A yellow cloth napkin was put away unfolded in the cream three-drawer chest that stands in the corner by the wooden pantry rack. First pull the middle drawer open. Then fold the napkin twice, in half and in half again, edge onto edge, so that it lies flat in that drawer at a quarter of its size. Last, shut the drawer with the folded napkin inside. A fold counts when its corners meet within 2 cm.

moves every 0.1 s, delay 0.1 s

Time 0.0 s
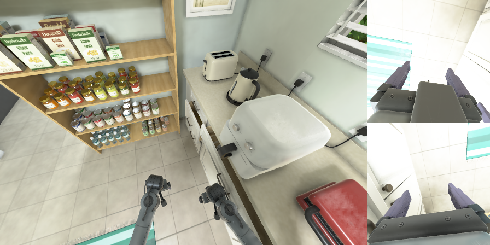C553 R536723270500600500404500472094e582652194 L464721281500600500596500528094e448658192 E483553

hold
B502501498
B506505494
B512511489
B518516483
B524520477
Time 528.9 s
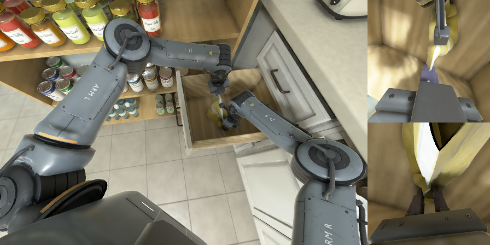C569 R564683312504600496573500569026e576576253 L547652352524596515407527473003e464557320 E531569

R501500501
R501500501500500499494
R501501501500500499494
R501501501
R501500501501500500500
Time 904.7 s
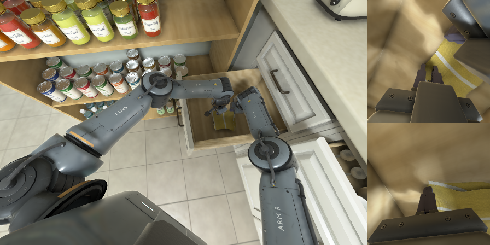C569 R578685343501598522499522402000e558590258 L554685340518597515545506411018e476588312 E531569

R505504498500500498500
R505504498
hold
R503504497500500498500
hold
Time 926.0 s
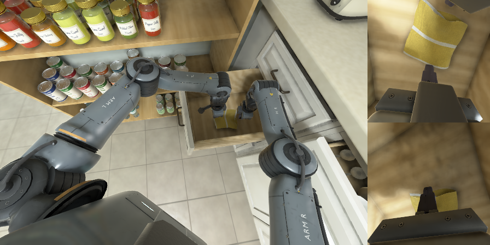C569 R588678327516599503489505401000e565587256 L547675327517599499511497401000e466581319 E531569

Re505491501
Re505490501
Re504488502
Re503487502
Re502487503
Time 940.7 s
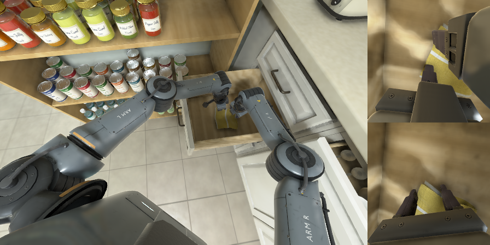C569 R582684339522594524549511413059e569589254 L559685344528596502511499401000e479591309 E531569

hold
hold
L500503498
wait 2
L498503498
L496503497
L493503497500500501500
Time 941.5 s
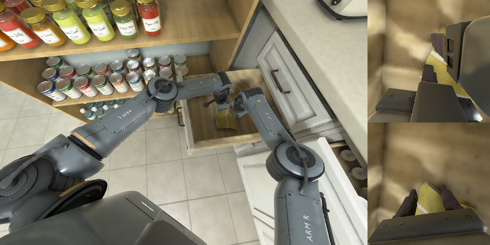C569 R582684339522594524549511413058e569589254 L560685344529596503511499401000e478591310 E531569

L491503497500500502500
L490503497499500502500
L490503497499500502500
L490503497500500502500
L490503497500500502500e494497504
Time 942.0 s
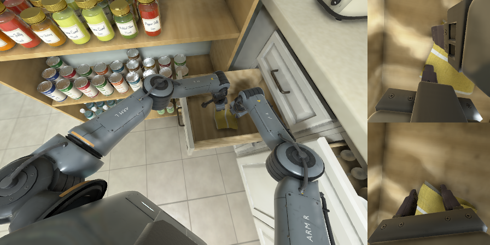C569 R582684339522595524549511413058e569589254 L556685343526596502511500401000e475590312 E531569

L490503497e495496504
L490503497499500502500e496498503
L490503497
L491503497500500502500
L491503497500500502500
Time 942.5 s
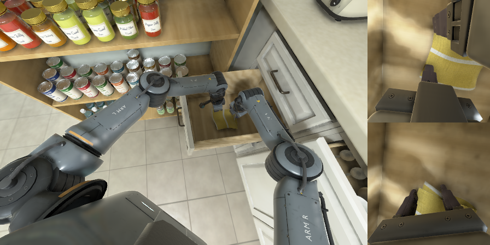C569 R582684339522595524549511413058e569589254 L552685342524597502511499401000e472589314 E531569

L493503497500500502500
L495503498
hold
hold
L498503496
L498503494
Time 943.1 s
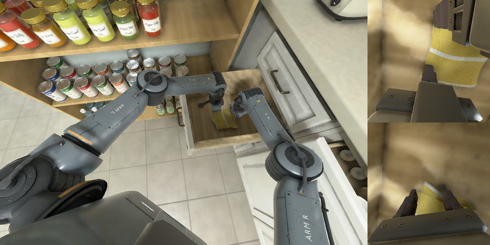C569 R582684339522595524549511413059e569589254 L550685341522598503511500401000e471589315 E531569

L499503492499500500500
L500503490
L500503489
L500503489500500499500
L500503489
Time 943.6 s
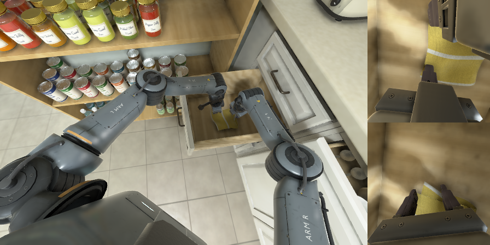C569 R582684339522595524549511413058e569589254 L551685338522597502511500401000e470589316 E531569

L500503489
L500503491499500500500
L500503492
hold
hold
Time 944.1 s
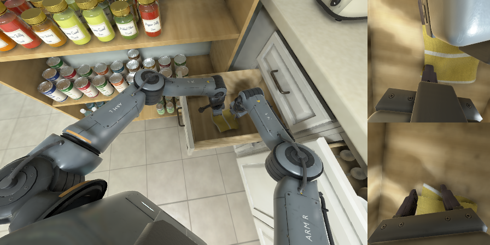C569 R582684339522595524549511413059e569589254 L551685335523597502511500401000e469590316 E531569

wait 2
R499500499
R499498499
R499494499500499500500
R499491499500498500520
R497493500499493500500
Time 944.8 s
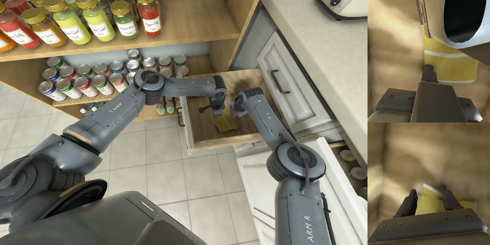C569 R582682339521595525550511414059e571587253 L551685335523597502511500401000e469590316 E531569

R496497499497488499500
R493499499495486498500
R493500499495485498500
R493500499496484498500
R494501498496485498500
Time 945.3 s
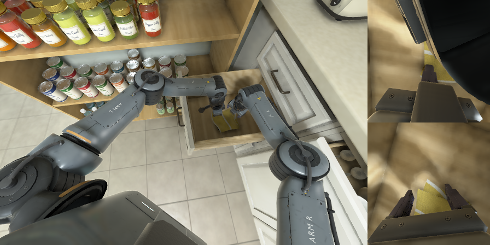C569 R579681339518596523569504428079e570585254 L551685334523597502511500401000e469590316 E531569

R495503499497490499500
R496504499498495499500
hold
hold
hold
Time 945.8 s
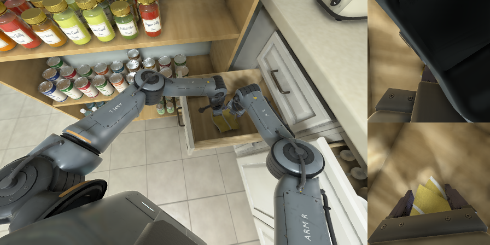C569 R577682338517596521578500438079e567586255 L551685335523597502511500401000e469590316 E531569

R500500500500501500486
R501501500501502500500
R502501500501502500500
R503501501500503500500
R501501502500503500500
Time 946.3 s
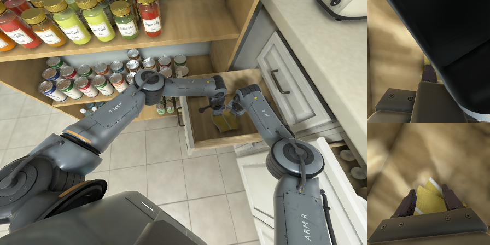C569 R578682339518596522576500435065e566586256 L551685335523597502511500401000e469590316 E531569

R501502501501503499500
R502505500
R500509499500501500500
R499509499
R500508499
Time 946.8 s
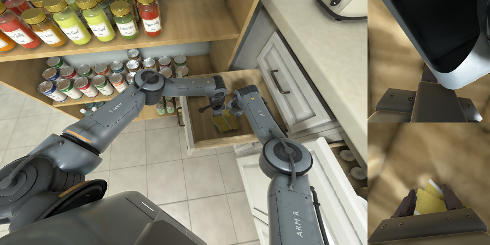C569 R578685339519596522574500433065e563589256 L551685334523597502511500401000e469590316 E531569

hold
hold
L498500498
L498496498500500499500
L499491498
